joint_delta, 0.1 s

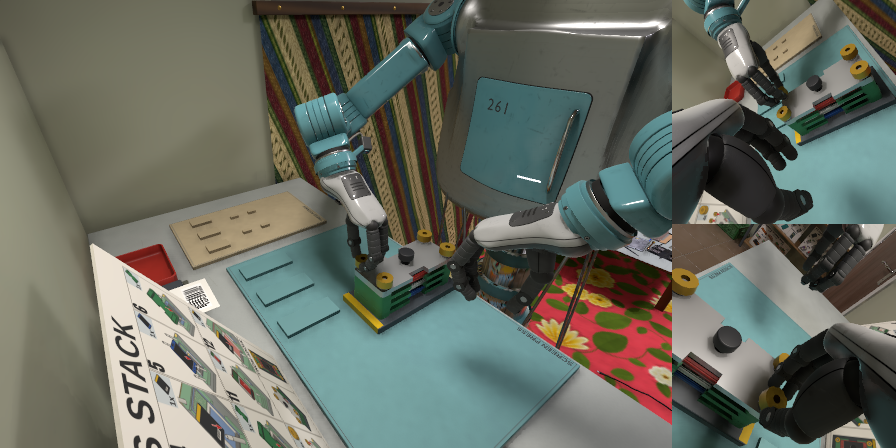R joints 51 22 -50 97 68 -76 -32, 455 -25 106, 2 1 -100, 8 100 1, 18, tips 15 30 124, 24 63 126, 6 63 125. L joints 35 43 -27 120 73 -83 -23, 414 171 152, 0 0 -100, -34 94 0, 33, tips 15 -23 125, 24 -71 126, 7 -71 125. Torso joints 321. Base. Camera 752 323 443, -49 -70 -52, -82 57 0

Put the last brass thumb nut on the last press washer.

R497500499497498504497485t502512497i499492498m500496498 Lt500500500i500499500m500500500
